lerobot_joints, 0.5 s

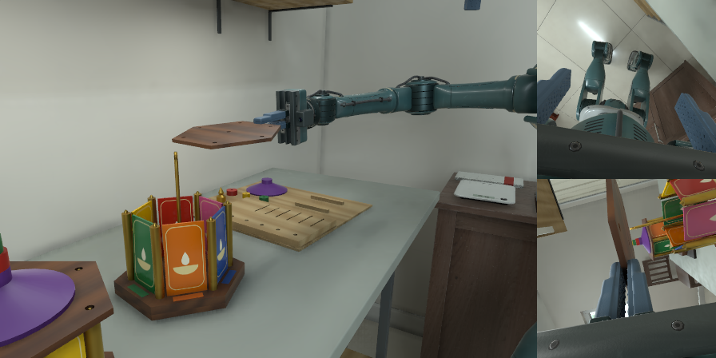R joints 84 49 -89 78 -6 21 1, 670 -160 251, 64 77 -8, -5 -6 -100, 5. L joints 154 11 -113 77 -29 101 -121, 352 26 451, 0 0 -100, 0 -100 0, 110. Torso joints 378. Base. Camera 638 603 345, 2 -97 -26, -100 -3 1
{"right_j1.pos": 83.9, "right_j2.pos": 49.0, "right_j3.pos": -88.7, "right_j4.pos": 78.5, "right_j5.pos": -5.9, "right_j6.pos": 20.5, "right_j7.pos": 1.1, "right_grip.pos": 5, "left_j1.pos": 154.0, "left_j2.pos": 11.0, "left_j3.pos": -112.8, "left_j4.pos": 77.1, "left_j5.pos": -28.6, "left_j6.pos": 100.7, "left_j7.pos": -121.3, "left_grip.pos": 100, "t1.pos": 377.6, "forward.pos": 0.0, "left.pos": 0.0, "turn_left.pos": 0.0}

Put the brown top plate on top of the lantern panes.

{"right_j1.pos": 84.7, "right_j2.pos": 30.4, "right_j3.pos": -85.9, "right_j4.pos": 62.6, "right_j5.pos": -6.5, "right_j6.pos": 16.8, "right_j7.pos": 1.3, "right_grip.pos": 0, "left_j1.pos": 154.0, "left_j2.pos": 10.9, "left_j3.pos": -112.8, "left_j4.pos": 76.9, "left_j5.pos": -28.6, "left_j6.pos": 100.8, "left_j7.pos": -121.3, "left_grip.pos": 100, "t1.pos": 377.6, "forward.pos": 0.0, "left.pos": 0.0, "turn_left.pos": 0.0}
